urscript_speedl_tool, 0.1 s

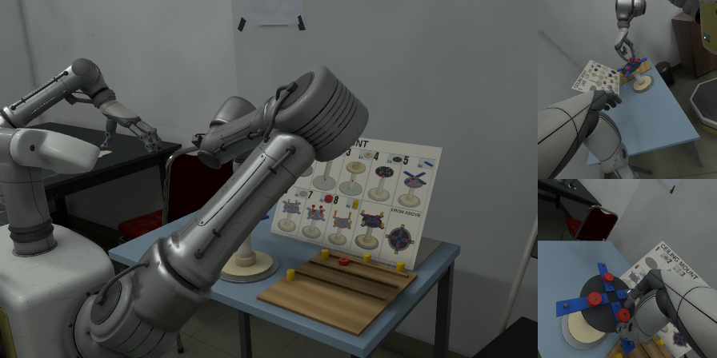R -60 419 1134, 1 100 -1, 26 0 97, 17, tips 15 27 134, 17 74 136, 7 47 79, -11 43 71. L -411 376 1430, 0 100 0, -93 0 38, 104, tips 6 35 118, 25 -136 118, 7 -137 118, -12 -138 114. Base. Camera 611, -1 31 95, 100 5 0

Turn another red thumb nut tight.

speedl(in_tool([0.003, 0.008, -0.002, -0.01, -0.02, -1.89]), a=5) # right
rq_move(213) # right
set_thumb([0.000, 0.000, 0.000]) # right
set_index([0.000, 0.000, 0.000]) # right
set_middle([0.000, 0.000, 0.000]) # right
set_ring([0.000, 0.000, 0.000]) # right
speedl(in_tool([0.000, 0.000, 0.000, 0.00, 0.00, 0.00]), a=5) # left
rq_move(0) # left
set_thumb([0.000, 0.000, 0.000]) # left
set_index([0.000, 0.000, 0.000]) # left
set_middle([0.000, 0.000, 0.000]) # left
set_ring([0.000, 0.000, 0.000]) # left
set_base([0.000, 0.000, 0.00])
